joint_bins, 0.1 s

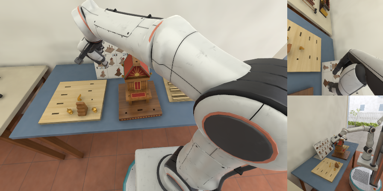R joints -38 -2 98 -24 49 -30, 551 338 247, 32 -22 -92, 59 80 2, 16, tips 21 40 177, 23 92 178, 8 62 105, -15 57 94, -31 55 85. Torso joints 354. Base. Head -4 51. Camera 17 152 615, 63 -4 -78, -7 -100 0

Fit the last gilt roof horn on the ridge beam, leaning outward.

118 136 124 104 135 162 29 128 128 128 128 128 128 128 128 128 128 128 128 128 128 128 128 128 128 128 128 128
